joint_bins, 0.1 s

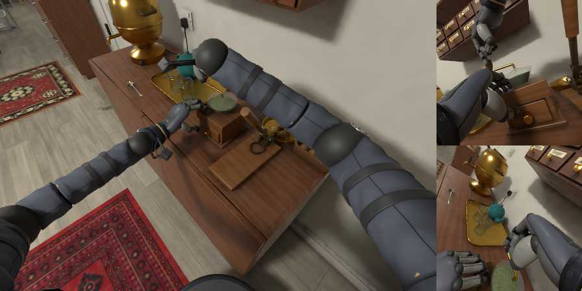R joints 73 2 -63 76 20 -72 50, 696 77 205, 35 9 -93, 91 22 36, 0, tips 21 44 81, 18 46 123, 6 44 74, -10 40 66, -22 39 60. L joints 35 41 -51 91 7 9 57, 633 72 89, 51 -66 -55, -53 27 -81, 44, tips 15 -18 124, 21 -76 125, 4 -76 125, -12 -77 121, -27 -79 109. Torso joints 659. Camera 136 -16 549, 64 5 -77, 6 -100 -2

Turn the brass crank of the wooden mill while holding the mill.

129 132 129 122 132 135 122 0 128 128 128 128 130 128 128 128 128 128 128 128 128 128 128 128 128 128 128 128 128 128 77 128 128 128 128 128 128 128 128 128 128 128 128 128 128 128 128
